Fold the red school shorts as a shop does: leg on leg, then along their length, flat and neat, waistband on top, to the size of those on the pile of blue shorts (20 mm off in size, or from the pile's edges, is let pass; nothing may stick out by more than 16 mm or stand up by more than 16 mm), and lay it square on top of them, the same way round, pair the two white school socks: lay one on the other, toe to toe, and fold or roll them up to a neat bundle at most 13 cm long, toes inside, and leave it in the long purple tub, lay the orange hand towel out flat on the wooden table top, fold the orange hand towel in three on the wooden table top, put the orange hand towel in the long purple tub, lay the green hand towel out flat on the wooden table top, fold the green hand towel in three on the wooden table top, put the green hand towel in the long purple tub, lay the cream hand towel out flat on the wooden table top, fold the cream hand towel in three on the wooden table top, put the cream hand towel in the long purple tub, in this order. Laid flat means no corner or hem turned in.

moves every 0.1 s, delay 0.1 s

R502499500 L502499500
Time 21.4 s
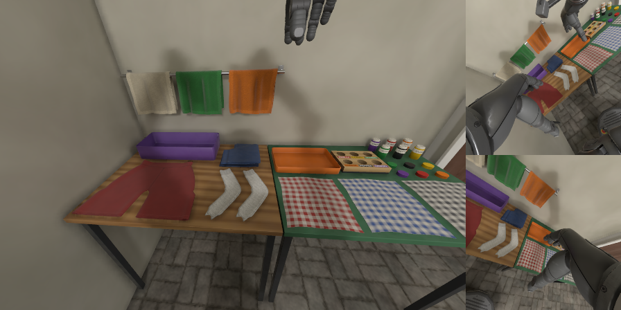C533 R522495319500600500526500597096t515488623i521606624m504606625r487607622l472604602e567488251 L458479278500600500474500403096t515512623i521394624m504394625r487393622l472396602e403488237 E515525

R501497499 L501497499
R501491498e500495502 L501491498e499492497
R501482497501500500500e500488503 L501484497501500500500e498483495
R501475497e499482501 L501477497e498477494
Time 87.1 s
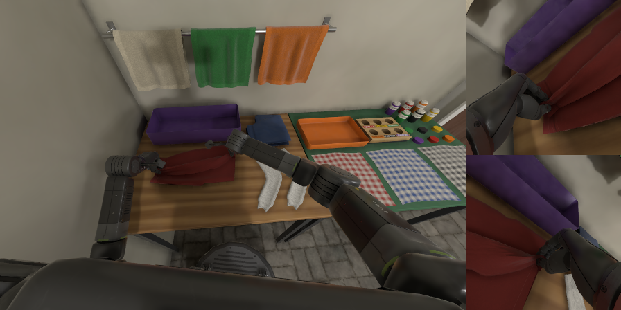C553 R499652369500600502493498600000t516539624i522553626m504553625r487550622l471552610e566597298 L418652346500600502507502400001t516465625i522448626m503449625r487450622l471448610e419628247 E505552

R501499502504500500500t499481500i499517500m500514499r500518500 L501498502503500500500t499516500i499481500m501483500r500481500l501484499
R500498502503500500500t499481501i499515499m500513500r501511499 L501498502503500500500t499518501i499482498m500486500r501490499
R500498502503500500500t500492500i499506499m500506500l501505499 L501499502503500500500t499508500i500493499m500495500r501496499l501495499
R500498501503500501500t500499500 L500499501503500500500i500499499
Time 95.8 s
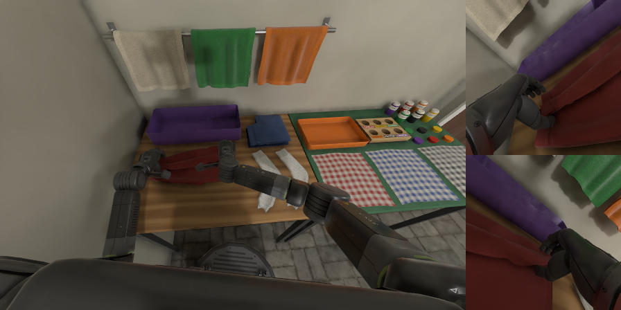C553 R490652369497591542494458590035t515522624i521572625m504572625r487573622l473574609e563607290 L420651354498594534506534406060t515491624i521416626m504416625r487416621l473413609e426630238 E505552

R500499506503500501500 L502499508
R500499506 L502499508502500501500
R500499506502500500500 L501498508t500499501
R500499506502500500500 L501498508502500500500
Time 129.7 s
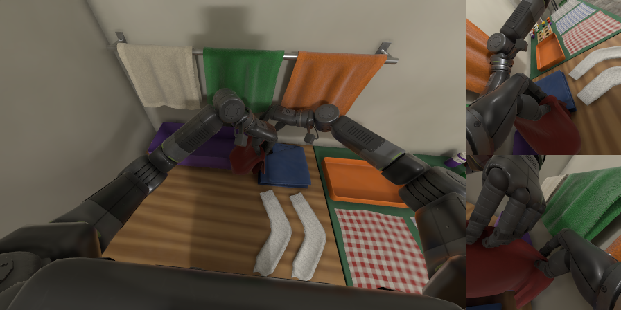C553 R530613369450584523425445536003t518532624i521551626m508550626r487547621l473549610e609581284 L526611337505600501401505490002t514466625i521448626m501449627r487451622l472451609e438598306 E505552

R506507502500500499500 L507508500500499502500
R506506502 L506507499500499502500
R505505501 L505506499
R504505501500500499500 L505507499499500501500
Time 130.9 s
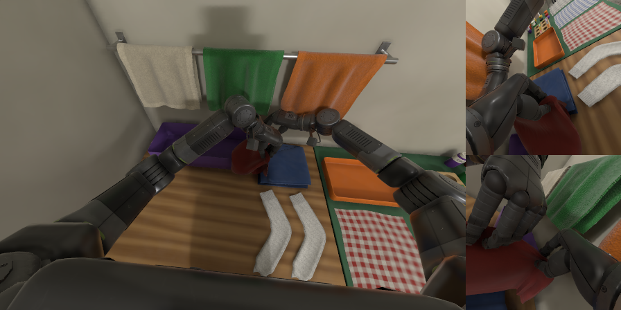C553 R534619370452585522424447537003t518532624i521551626m508550626r487547621l473549610e608584283 L531617338500600500401500489002t514466625i521448626m501449627r487451622l472451609e443599307 E505552

hold
hold
hold
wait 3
R502499500 L502501498
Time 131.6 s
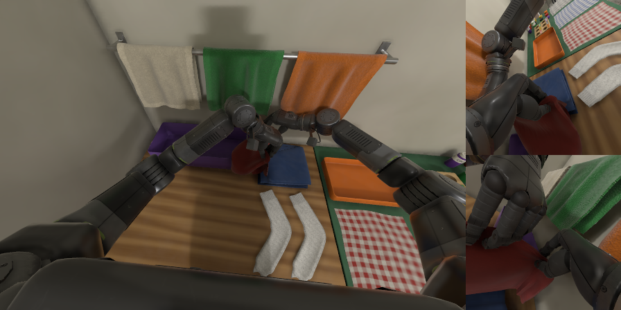C553 R534619370452585522424447537003t518532624i521551626m508550626r487547621l473549610e608584283 L531617338500600500401500489002t514466625i521448626m501449627r487451622l472451609e443599307 E505552

R504500500 L504502498
R506501501 L506503498
R507501501 L507503498500499500500
R508502501 L508504499
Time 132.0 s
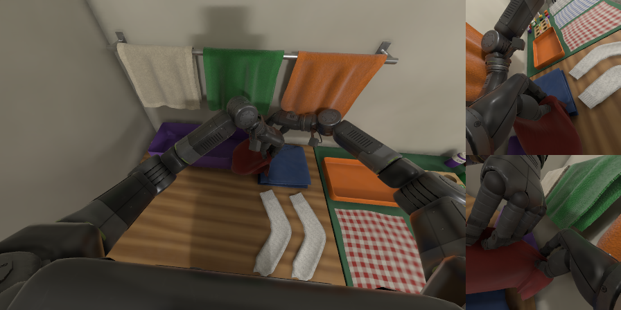C553 R536620371451585522424447537003t518532624i521551626m508550626r487547621l473549610e608585283 L533618339500600500401500488002t514466625i521448626m501449627r487451622l472451609e445599307 E505552

R509503501 L508504498
R509504501e501498499 L509504498
R510504501e502498499 L510505498
R511504501e501500498 L511506498500499500500
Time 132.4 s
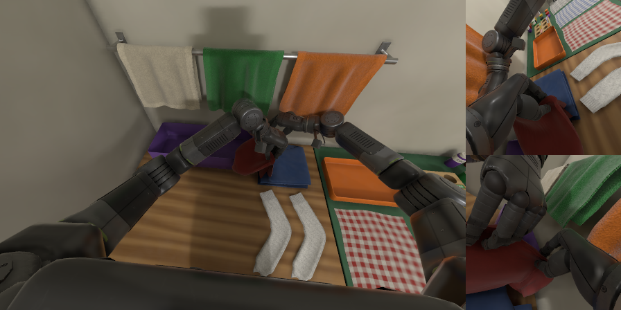C553 R540622371451585522424447537003t519532624i521551626m508550626r487547621l473549610e609585282 L537621339500600500401500488002t514466625i521448626m501449627r487451622l472451609e448599306 E505552

R511505500 L511507498
R512504500 L513506497
R513505500 L513507496
R513505499 L514507496
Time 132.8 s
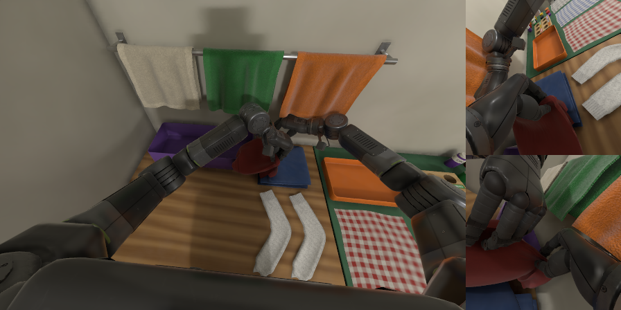C553 R545625371451585522424447537003t519532624i521551626m508550626r487547621l473549610e609586281 L542624339500600500401500487002t514466625i521448626m501449627r487451622l472451609e452599306 E505552

R514506499 L515508496500499501500
R515507499500501499500 L516508495e512495502
R516507499 L516508495499499501500e510490505
R516507498 L516509496499500501500e510488507
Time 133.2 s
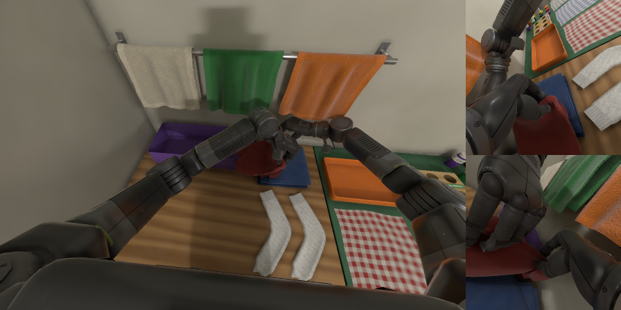C553 R551629370452585522424447537003t519532624i521551626m508550626r487547621l473549610e610587280 L549627338498600500401498486002t514466625i521448626m501449627r487451622l472451609e456597307 E505552

R516507498501500499500 L517509495500500502500e513487507
R516507498500501498500 L518509495500499502500e514486506
R516506499 L517508495499499502500e515485505
R516507499500501499500 L516509495499500502500e516486504
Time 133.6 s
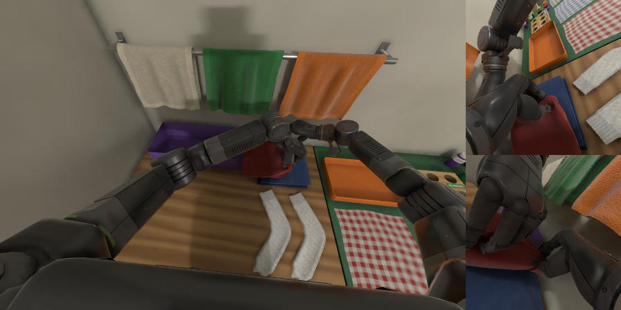C553 R558632369454586522423449538003t519532624i521551626m508550626r487547621l473549610e611588278 L556631337495600499401495486002t514466625i521448626m501449627r487451622l472451609e461592309 E505552

R515508499500501499500 L516509496500500502500e516486504
R513507499 L515509496500499502500e516487503
R512506499500501498500 L514508496e517487502
R511506499 L513508495499499501500e516490499
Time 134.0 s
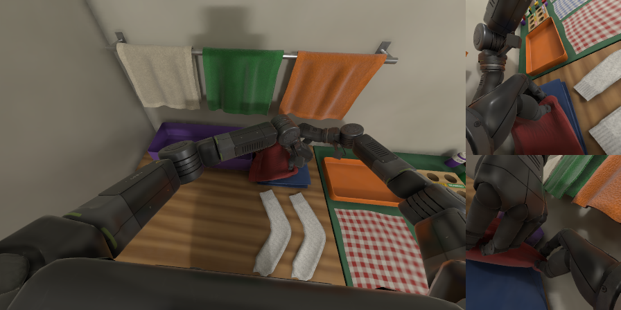C553 R563636369455586522423450539003t519532624i521551626m508550626r487547621l473549610e611588277 L561635337492600499401492485002t514466625i521448626m501449627r487451622l472451609e466587310 E505552

R511505498 L512508495499499501500e516492497
R510506498 L511508495499499502500e517494496
R509506499500501499500 L510507496500499502500e516494496
R508506499 L510507496e516495496
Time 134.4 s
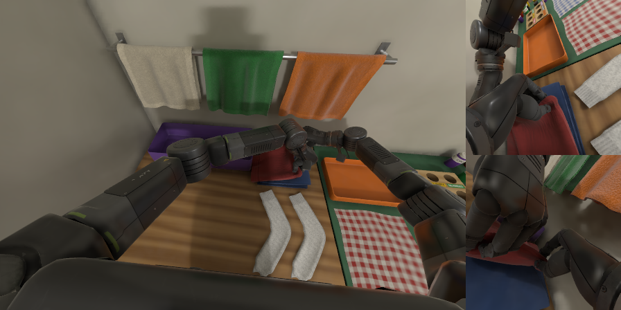C553 R568640368456587522422451540004t519532624i521551626m508550626r487547621l473549610e610589277 L566639336490599498402489484002t514466625i521448626m501449627r487451622l472451609e473583309 E505552

R508504500 L510506496500499501500e516494496
R507504500500500499500 L508506496499499501500e515495495
R506504500 L508506496499499501500e515495495
R506503499 L507505496499499501500
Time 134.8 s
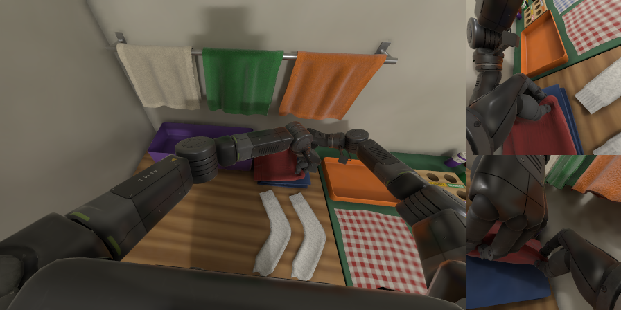C553 R571642368457588521422452540004t519532624i521551626m508550626r487547621l473549610e610589277 L569642336488599498402488483002t514466625i521448626m501449627r487451622l472451609e477581308 E505552

R505503499500501499500 L506505496500499501500
R504502500 L505504496500499501500
R504502500 L504504496
hold
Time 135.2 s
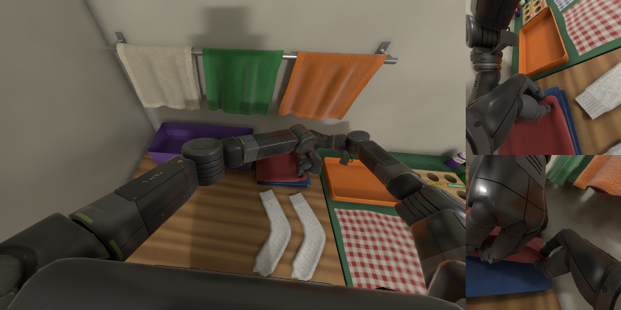C553 R573644367458588521422453541004t518532624i521551626m508550626r487547621l473549610e609590278 L572644335486599498403486482002t514466625i521448626m501449627r487451622l472451609e483581306 E505552

R501499500501500499500
L501499497
hold
hold
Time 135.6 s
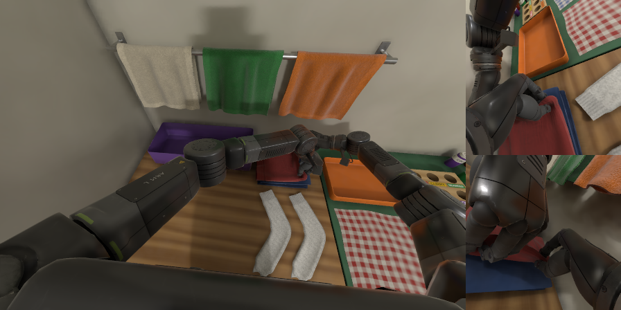C553 R574645367458588521422453540004t518532624i521551626m508550626r487547621l473549610e609590278 L572644335486599498403486482002t514466625i521448626m501449627r487451622l472451609e483580306 E505552

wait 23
R500498500 L500500496
R501499500 L501501496500500498500
R503500500 L502502496500500497500
R503501500 L503503496500501496500
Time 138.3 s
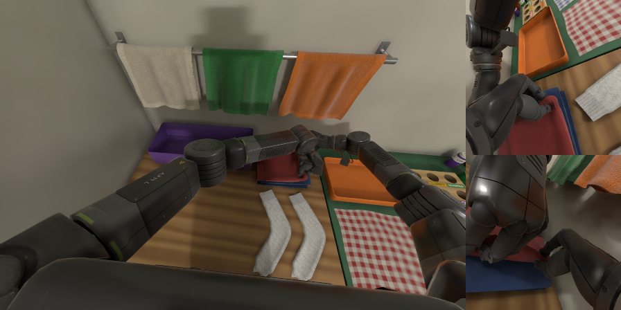C553 R574645367458588521422453540004t518532624i521551626m508550626r487547621l473549610e609590278 L573645335488599498402488482002t514466625i521448626m501449627r487451622l472451609e483581306 E505552

R504502500 L504503495500501496500
R504502500 L504504495500501496500
R505502500 L504504495500501496500
R505503500 L504505495500501495500
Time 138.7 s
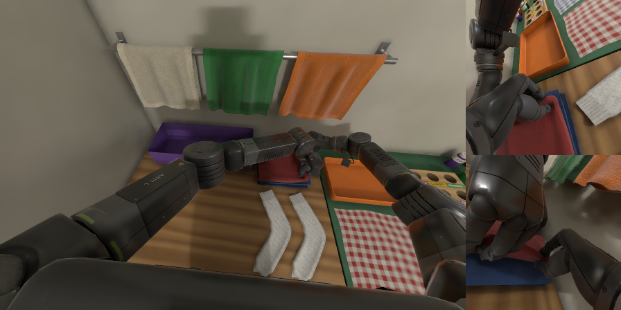C553 R576646367458588521422453540004t518532624i521551626m508550626r487547621l473549610e609590278 L574646335492600499402492483002t514466625i521448626m501449627r487451622l472451609e482583306 E505552

R505503500 L503506495500501496500
R505504500 L503506495500501496500
R505504499 L503506495
L502506496499500497500
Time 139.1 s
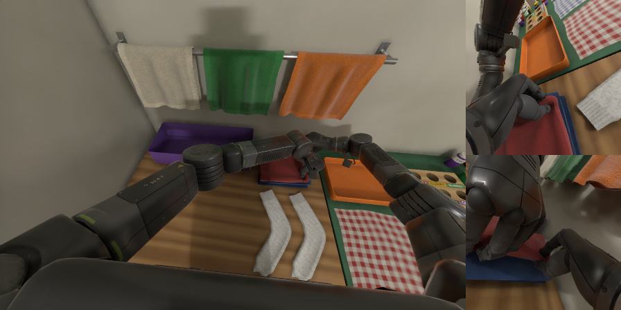C553 R577647367457588521422452540004t518532624i522551626m508550626r487547621l473549610e608591279 L576647335497600501401497485003t514466625i521448626m501448628r487450622l472451609e482584305 E505552

R504504500 L502506496
hold
hold
hold
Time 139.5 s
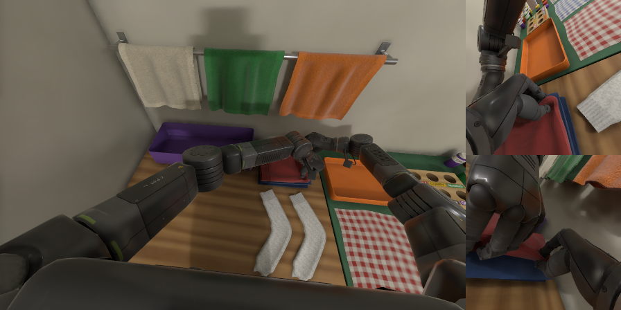C553 R578647368457588522422452540004t518532624i522551626m509550626r487547621l473549610e608591280 L577647335499600501401499485003t513466625i521447626m501448628r487450622l472450609e482585305 E505552

hold
hold
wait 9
R502502500 L501504496
R502501500 L500503496
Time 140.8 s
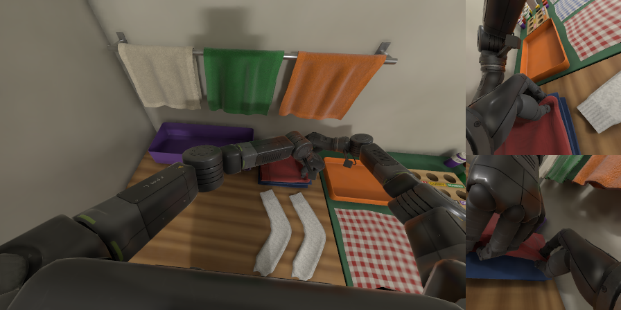C553 R578647368457588522422452540004t518532624i522551626m508550626r487547621l473549610e608591280 L577647335499600501401499485003t513466625i521448626m501448628r487450623l472450609e482585305 E505552

R502500500 L500502496
R501499500 L500501496
hold
hold
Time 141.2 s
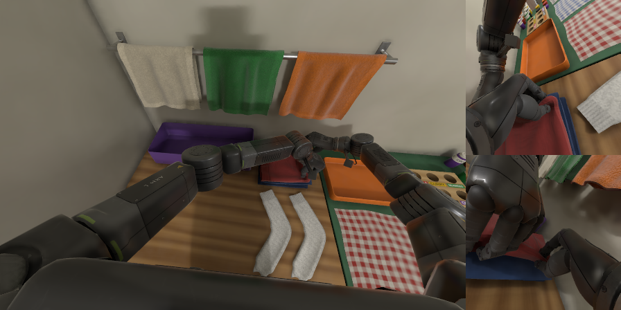C553 R578646367457588521422452540004t518532624i522551626m508550626r487547621l473549610e608590279 L576646335499600501401499485003t513466625i521448626m501448628r487450623l472450609e481585305 E505552

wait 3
Lt506461481
hold
Rt501536484 Lm504514492r500503499
R502500500t500529489i498485493m496493495r500505501l498504500 L501501496t505470487i499516493m503509494r500498500l499496501
R503499499t498509497i499503499m496506499r499517502l497516501 L502501496500500498500t502494497i500496499m501492498r500488500l498484502
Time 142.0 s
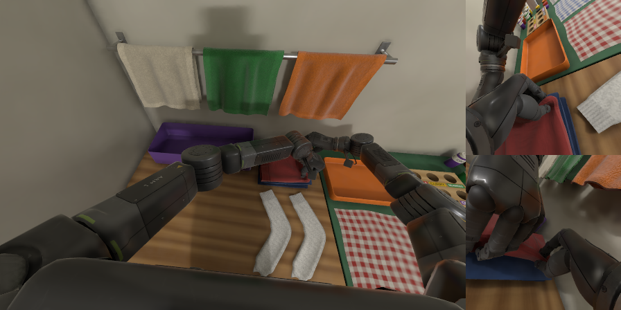C553 R578646367458588521422452540004t518532624i522551626m508550626r487547621l473549610e608590279 L576646335499600501401499485003t514466625i521448626m503447628r487450623l472450610e481585305 E505552

R504498499t497490500i500519500m498521500r498527502l499524501 L504501496t501515500i499480500m500481498r500479500l499477501
R503498499t497485501i500520500m499524501r500518500l501521499 L503501497500500498500t502519500i496477500m501479498r500479499l501477499
R501497498t497483500i500519498m499518498r502508498 L503499498500500498500t503520500i497481498m502483498r501487499l502486498
R501497497t499490500i500510499m499507499r502505498l501506499 L500499499500500498500t502515499i498489499m501491500r501491499l502493498
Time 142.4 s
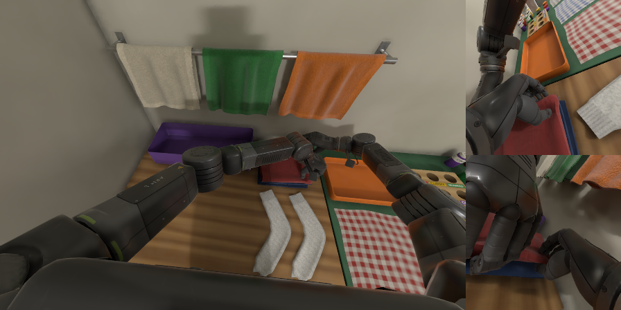C553 R579646367458588522422453540034t515523624i521571626m504574626r487570622l472574609e609590278 L578646334502600501401502485039t515480624i522427626m504426625r487427622l472424610e481586305 E505552

R501498497t499492500i500503500m500501499 L500499499500500498500t501511499i499496500m500497500l501496499
R501498497 L501499499500500498500r500497500
R501497497m500499500 L502499499500499498500t501504500l500499500
R502497497 L502498499501500498500t500501500
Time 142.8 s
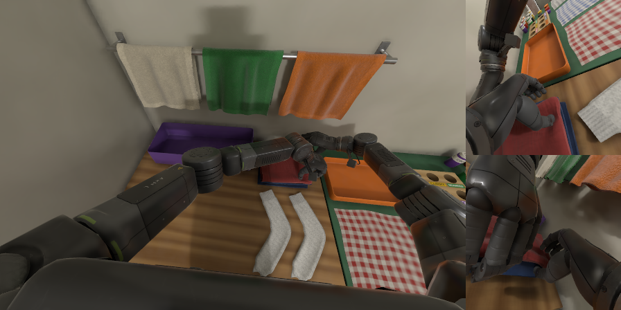C553 R580645366458588522422453540042t515518624i521575626m504575625r488575621l472577610e609590278 L579646334504600500401504485051t515489623i521423626m504423625r488423622l473421609e481586304 E505552

R502497498 L502498499501500498500t500499500
R501497498 L502498499500500498500t500497500
R501497498t501502500 L502499499500500498500t500496501
R501497498t501503500 L501499499501500498500t500495501
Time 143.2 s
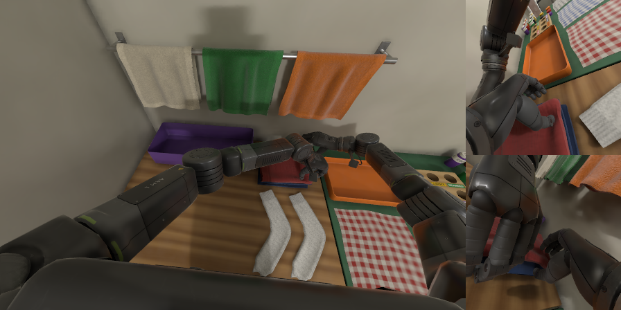C553 R581645366458588522422453541044t514516624i521574626m504574625r488575621l472577610e610589277 L580646334507600501401507485050t515488624i521423626m504423625r488422622l473421609e481587304 E505552

R501497498 L501499499501500498500t500495501
R501497498t500502500 L501498499500500498500t500495500
R501497498 L502498499500500498500t500495500
R502497498 L502499499500500498500t500495500
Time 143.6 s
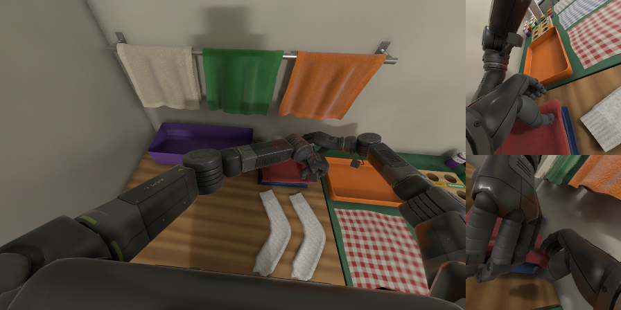C553 R582644365458588522422453540041t515518624i521574626m504574625r488575621l472577610e611589276 L581646334509600501401509485048t515486624i521423626m504423625r488422622l473421609e481587304 E505552

R501497498 L501499499
Lt500496500
hold
hold
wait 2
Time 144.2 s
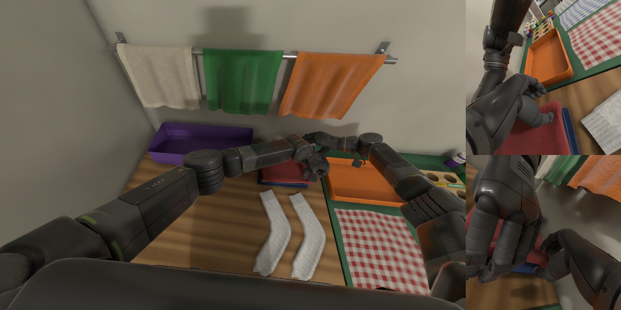C553 R583644365458588522422453540041t515519624i521574626m504574625r488575621l472577610e611589276 L582646334510600501402510485045t515483625i521423626m504423625r488422622l473421609e481587303 E505552

R498498499
R497498499
Lt501497499
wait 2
Lt500499500
hold
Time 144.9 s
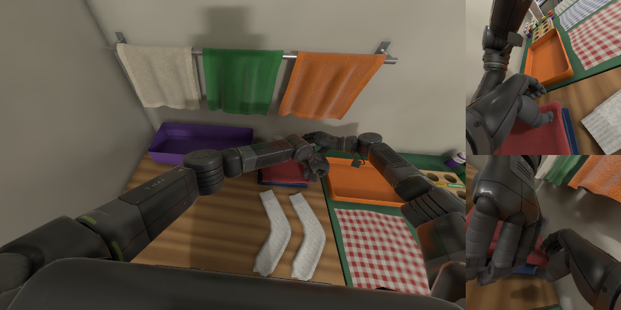C553 R582644365458588522422453540041t515519624i521574626m504574625r488575621l472577610e611589276 L582646334510599501402510485044t515482624i521423626m504423625r488422622l473421609e481587303 E505552

hold
Lt501500500
R500498498 L500498499t500501500
R502498498 L500497499e501494501
R504498498 L501495498501500499500e500493503
R506498497500501500500 L500494498e499494504
R507498496 L500493498500499498500e499496503
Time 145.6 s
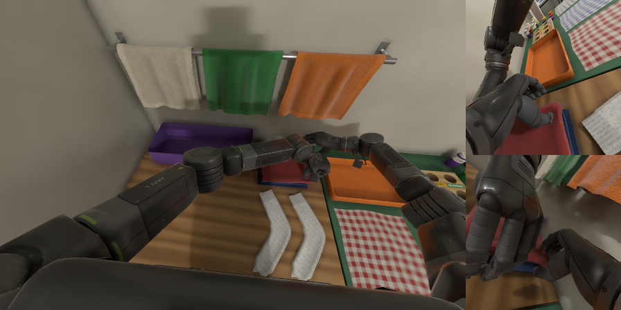C553 R584644364458588522422453541041t515519624i521574626m504574625r488575621l472577610e612589276 L582645333511599502402511485045t515483624i521423626m504423625r488422622l473421609e481586304 E505552

R509497494 L500492498
R509497493500501500500 L499491497500499498500
R511497492 L499491497500498499500
R512495491500502500500 L499490497500498499500
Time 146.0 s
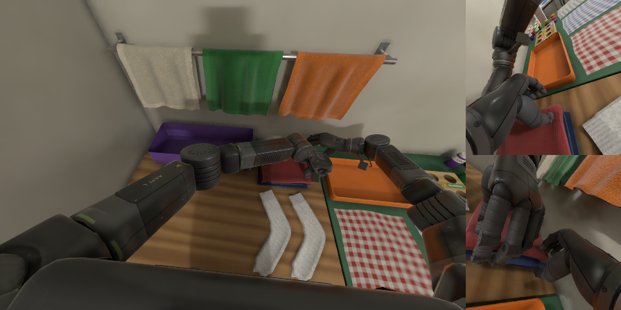C553 R589643362459588522422453542041t515519624i521574626m504574625r488575621l472577610e614588273 L583642333513599502402513483045t515483624i521423626m504423625r488422622l473421609e479584306 E505552

R513493489500503500500e513494487 L498488496501498499500
R514490485500504499500 L497488494501498499500
R515483480499506498500 L496487492500497499500
R515477475499507498500 L495486490500496498500
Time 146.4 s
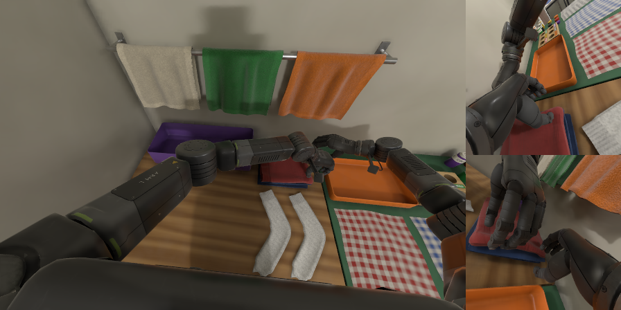C553 R595639356461589524424454547041t515519624i521574626m504574625r488575621l472577610e621585264 L582637331514599503403514480045t515483624i521423626m504423625r488422622l473421609e476583308 E505552

R515475472498509497500 L493486488500495499500
R513476470498509497500 L491485485500494499500
R511479470497509497500 L490485484500494499500e488497506
R509483471497508497500 L489486482500494499500
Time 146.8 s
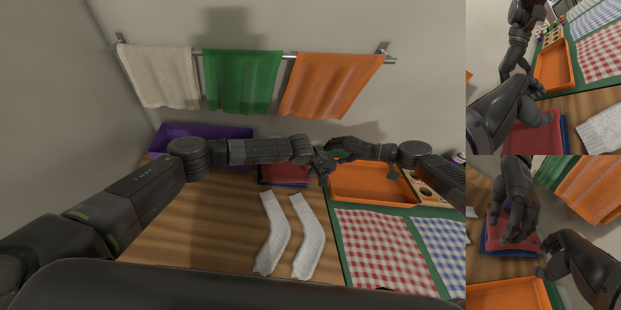C553 R601630345468591526429459557041t515519624i521574626m504574625r488575621l472577610e631575248 L579632326515599504405516472045t515483624i521423626m504423625r488422622l473421609e470583311 E505552

R508485471496508496500 L488487481500493500500
R507486470496508496500 L488487481500493500500
R506487470496508496500 L489487481500493499500
R504489472496508496500 L489488482500493499500
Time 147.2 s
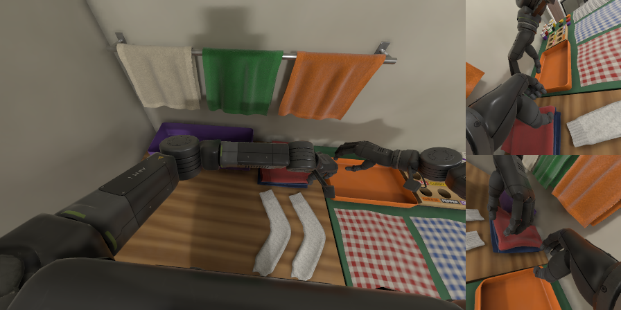C553 R605625333476594524435466568041t515519624i521574626m504574625r488575621l472577610e636562235 L575627319516599506409517463045t515483624i521423626m504423625r488422622l473421609e465584312 E505552

R503490474496507497500 L489488483500494500500
R502492477496506497500 L490489485500495500500
R501494480497506497500 L491491487500495500500
R501495486498504498500 L493494490500496500500
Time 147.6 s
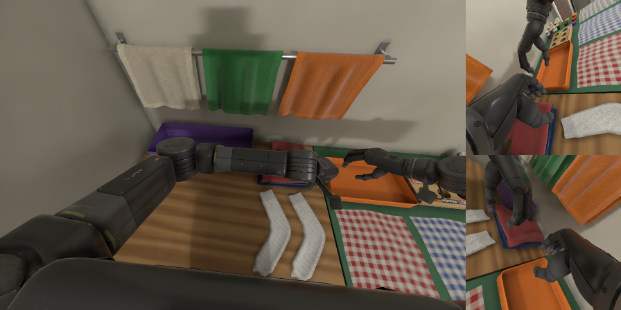C553 R606622324482596522439472574041t515519624i521574626m504574625r488575621l472577610e637554228 L571623313516598508412518456045t515483624i521423626m504423625r488422622l473421609e464585312 E505552

R500497493
R499499498499500500500
hold
L499499500
